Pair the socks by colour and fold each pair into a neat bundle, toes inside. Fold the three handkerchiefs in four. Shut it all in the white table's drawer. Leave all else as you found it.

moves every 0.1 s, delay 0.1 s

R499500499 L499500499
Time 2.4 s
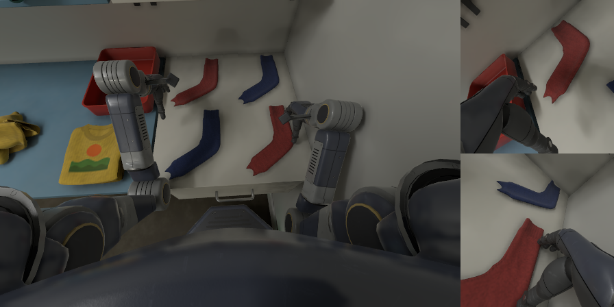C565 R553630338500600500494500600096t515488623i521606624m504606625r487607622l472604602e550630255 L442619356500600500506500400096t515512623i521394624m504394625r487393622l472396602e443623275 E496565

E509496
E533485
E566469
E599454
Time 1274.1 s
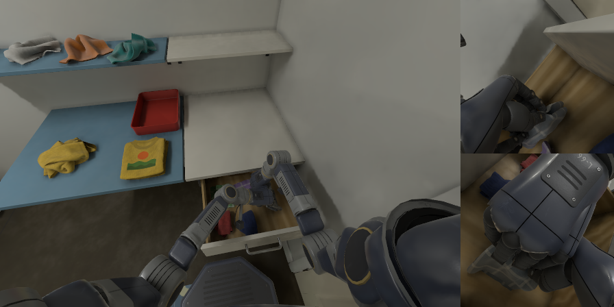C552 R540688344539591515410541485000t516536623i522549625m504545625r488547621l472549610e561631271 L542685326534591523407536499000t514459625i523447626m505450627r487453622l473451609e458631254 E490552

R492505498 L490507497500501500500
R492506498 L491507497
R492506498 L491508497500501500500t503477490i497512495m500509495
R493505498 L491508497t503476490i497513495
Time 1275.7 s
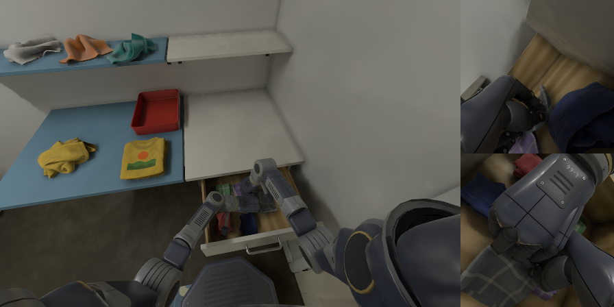C552 R529698342539591515410541485000t517537623i522550626m504545625r488547621l472549610e559631272 L529699324535591522407536502000t514459625i520446626m508450627r487453622l473451609e456632253 E490552

Lt506459476i499524488
Lm500515491
Lt507459476i498525488
R499500500 Lt507459475
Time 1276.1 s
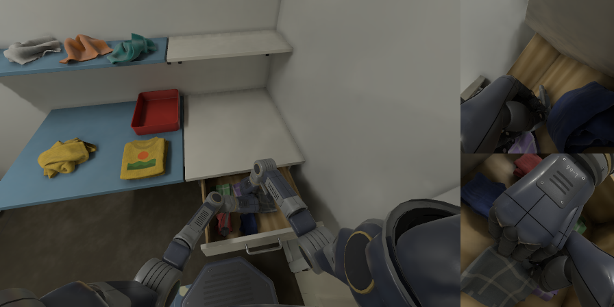C552 R529698342539591516410541485000t517537623i522550625m504545625r488547621l472549610e559631272 L529700323535591522407535502000t514458625i521446626m502451626r487453622l473451609e456632253 E490552

R498500500
R496500499 L498501499
R495501498
R494501498 L498501499
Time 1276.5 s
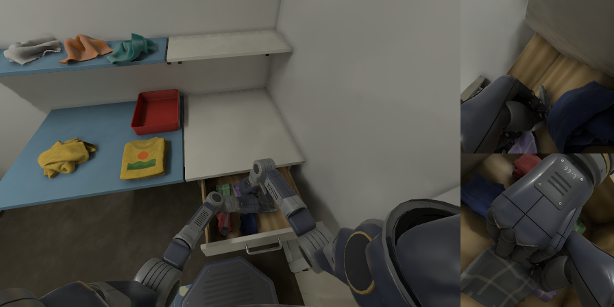C552 R528698342539591516410541485000t517537623i522550625m504545625r488547621l472549610e559631272 L529700323535591522406535502000t514457624i522446626m502451626r487453622l473451609e456632253 E490552

R494501498 L498500499
R494501499 L498500499
R495501499 L498500499
R496500498
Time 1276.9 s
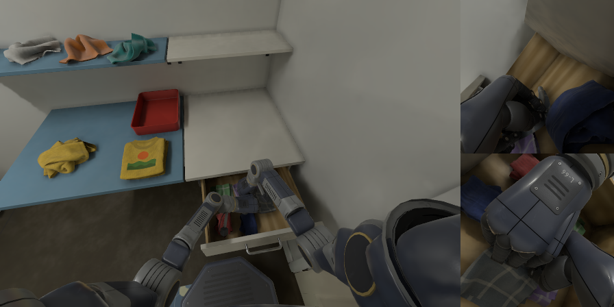C552 R526699342539591516410541485000t517537623i522550625m504545625r488547621l472549610e559631272 L528700323535591522406535502000t514457624i522446626m502451626r487453622l473451609e455632253 E490552

hold
hold
hold
Rt503533483i497479489m501493495r500502501l500502500 Lt506464479i497521489m503511493r500498500l499499500
Rt501517493i499496498m500505499r499509501l499509501 Lt504483491i499506496m502499497r500492500l500494500
